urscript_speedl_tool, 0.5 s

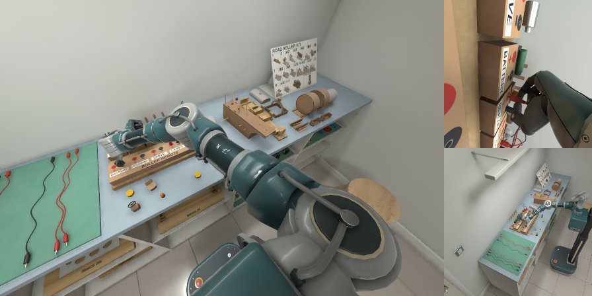R -360 523 518, 52 54 66, -79 3 61, 0, tips 18 37 105, 19 57 107, 6 45 63, -10 43 56, -22 41 51. Base. Head -36 52. Camera 1396, 0 79 62, 100 0 0

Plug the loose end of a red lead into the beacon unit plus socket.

speedl(in_tool([0.011, 0.002, 0.004, 0.00, 0.00, 0.00]), a=5)
rq_move(255)
set_thumb([0.000, 0.000, 0.000])
set_index([0.000, 0.000, 0.000])
set_middle([0.000, 0.000, 0.000])
set_ring([0.000, 0.000, 0.000])
set_little([-0.001, 0.000, -0.002])
set_base([0.000, 0.000, 0.000])
set_head([0.00, 0.00])
